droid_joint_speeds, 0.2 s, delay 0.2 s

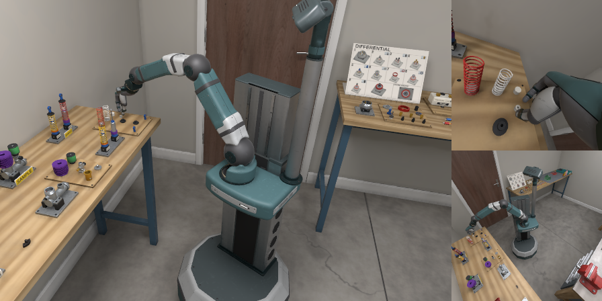R joints 90 32 83 26 15, 78 -669 34, 15 -3 -99, -21 -98 0, 10, tips 15 29 125, 15 64 125, 6 44 74. Torso joints 477. Base. Camera 968 582 790, -68 -49 -54, -61 79 6

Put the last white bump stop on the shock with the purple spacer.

[0.00, 0.02, 0.03, -0.05, 0.00, 0.95, -0.002, 0.031, 0.002, 0.002, -0.022, 0.001, 0.000, 0.000, 0.000, 0.000, 0.000, 0.000, 0.00]
